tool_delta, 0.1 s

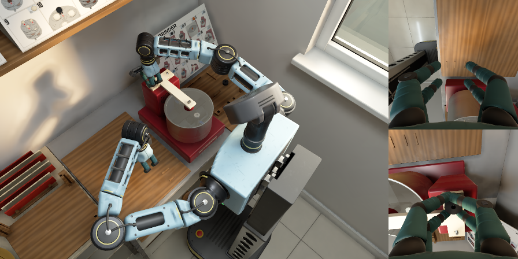R -178 1037 875, 0 100 0, -65 0 76, 0, tips 19 -8 127, 19 -1 124, -19 12 130, -19 -12 130. L -180 1043 493, 0 100 0, -72 0 69, 43, tips 19 30 131, 19 -29 131, -19 -29 131, -19 29 131. Base. Camera 1311, 1 85 52, 100 -1 0

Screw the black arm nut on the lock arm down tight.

R496501499500500567500t499517490i500481486m500464475r500535475 L499500500500500500499t500501500i500500500m500500500r500500500 B500500500
